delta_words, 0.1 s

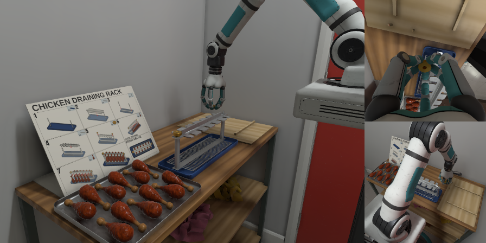R 149 295 1178, -1 100 1, 22 1 -98, 23, tips 0 -20 146, 17 -6 146, 11 16 146, -11 16 147, -19 -7 146. Base. Camera 1234, 1 30 95, 100 -2 0

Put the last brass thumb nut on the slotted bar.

R right 27 up 21 near 40 ccw 11 close 15t500512494i484507490m489486490r511484489l517506491 B500500500
